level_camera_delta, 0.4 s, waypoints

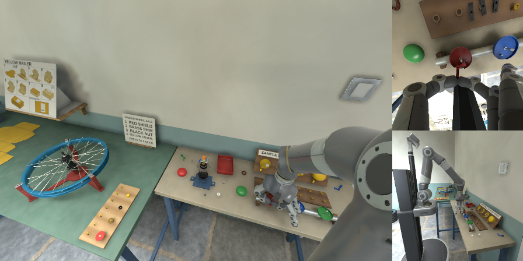R 316 659 330, 2 100 -2, 85 -3 -53, 0, tips 0 -13 159, 30 106 172, 0 10 160, -30 97 176. Base. Camera 734, 0 62 78, 100 0 0

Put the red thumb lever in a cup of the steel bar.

R500508499504500505500t500506497i500502499m500491495r500500500 B500500500
